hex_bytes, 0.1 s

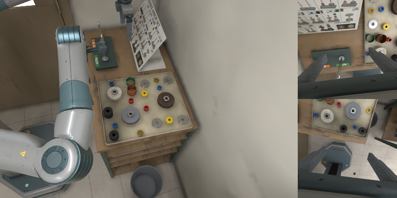R -192 678 445, 0 100 0, 30 0 -96, 128. L -65 728 867, 0 100 0, 30 0 -95, 128. Base. Camera 1020, 7 85 51, 100 -8 0

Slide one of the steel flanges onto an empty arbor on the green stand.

7FE7F17FD8008008000007FE7F180280080080000080E7DC7F6
